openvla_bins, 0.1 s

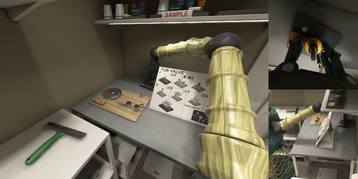R 174 -106 967, 0 86 52, 84 28 -46, 63. Base. Head -30 31. Camera 496, 0 -86 -52

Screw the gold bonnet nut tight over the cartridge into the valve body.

128 128 128 128 96 108 143 128 128 128 128 128
